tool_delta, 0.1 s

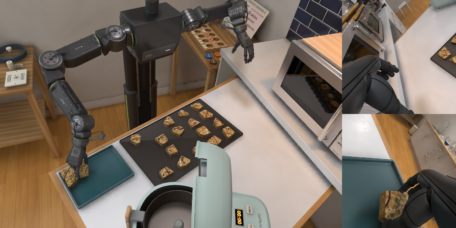R -319 938 596, 0 100 0, -26 0 -97, 35, tips 13 7 105, 13 70 106, 5 38 54, -8 36 48, -18 35 44. L 374 694 1109, -1 100 -1, -53 0 85, 81, tips 13 10 103, 18 -89 104, 3 -90 105, -11 -90 102, -24 -88 86. Base. Camera 991, 3 71 71, 100 -5 0

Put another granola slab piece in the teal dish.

R501500513499499500485t501507500i500494500m500500500r500500500l500500500 L500500500 B500500500
